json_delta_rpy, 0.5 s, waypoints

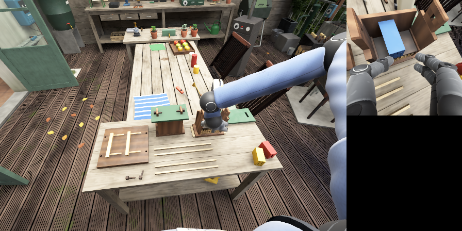R 690 -332 132, 49 -33 -81, -40 -91 13, 54, tips 0 -39 176, 15 37 178, -15 37 178. Base. Camera 136 -15 863, 68 -7 -73, -11 -99 0

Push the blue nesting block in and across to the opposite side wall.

{"arm": {"position": {"x": 1.3, "y": -19.0, "z": -0.4}, "rotation": {"roll": 0.0, "pitch": -0.2, "yaw": -0.2}, "grip": 0.36, "thumb": {"thumb_x": 0.0, "thumb_y": 0.4, "thumb_z": 0.1}, "index": {"index_x": 0.0, "index_y": 0.3, "index_z": 0.1}, "middle": {"middle_x": 0.0, "middle_y": 0.3, "middle_z": 0.1}}, "base": {"forward": 0.1, "left": 0.0, "turn_left": 0.0}}
